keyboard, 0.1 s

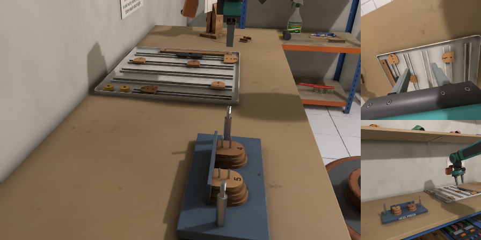R 154 272 1011, 4 98 21, -16 22 -96, 54. Camera 1213, 0 48 87, 100 -1 0

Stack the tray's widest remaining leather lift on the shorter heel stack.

> d4 f8 w28 i1
